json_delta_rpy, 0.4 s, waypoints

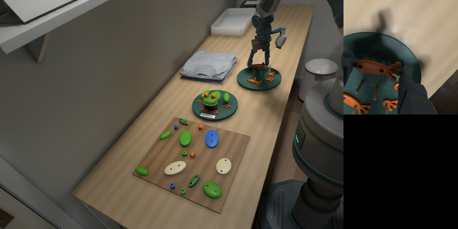R 317 -480 64, -14 -3 -99, -96 -23 14, 76. Base. Camera 302 673 748, 38 -65 -66, -92 -35 -18

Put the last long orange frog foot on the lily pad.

{"arm": {"position": {"x": 0.1, "y": 0.8, "z": -11.8}, "rotation": {"roll": 0.0, "pitch": 0.2, "yaw": 0.0}, "grip": 0.80}, "base": {"forward": 0.0, "left": -0.2, "turn_left": 0.0}}
